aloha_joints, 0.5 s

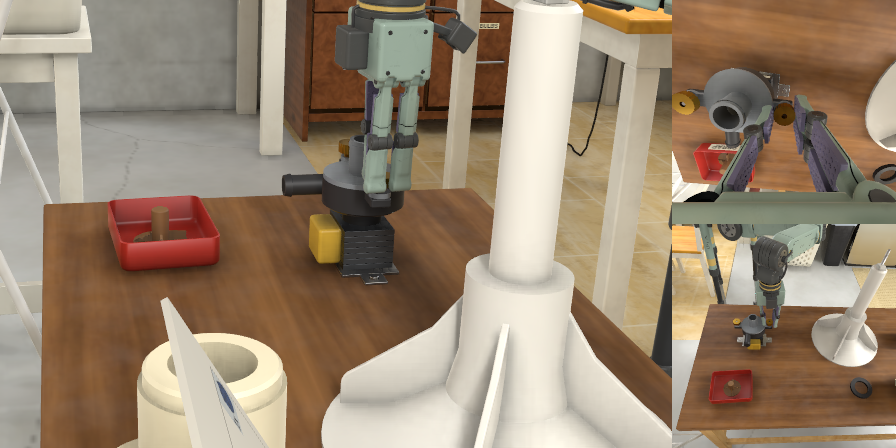R joints -59 100 78 102 78 99 140, 712 55 779, 0 0 -100, 10 100 0, 24. Torso joints 474. Camera 1211 951 1106, -42 -83 -35, -90 44 4
[-1.025, 1.737, 1.365, 1.786, 1.362, 1.730, 2.445, 0.20, 0.474]

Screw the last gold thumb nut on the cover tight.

[-1.022, 1.736, 1.365, 1.784, 1.362, 1.734, 2.469, 0.28, 0.474]
